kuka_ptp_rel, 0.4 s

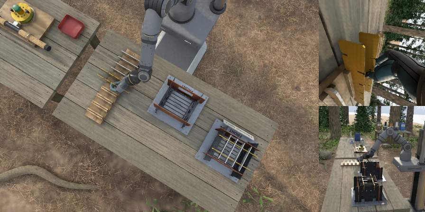R joints 7 46 13 100 71 -49 -107, 579 -108 841, 0 -77 -64, 100 0 0, 0, tips 12 36 104, 18 44 105, 2 45 104. Torso joints 526. Base. Camera 695 234 1919, -12 -7 -99, -50 86 0

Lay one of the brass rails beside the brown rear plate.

PTP_REL {A1 0.21, A2 -1.97, A3 0.21, A4 0.66, A5 1.43, A6 0.38, A7 -1.66}
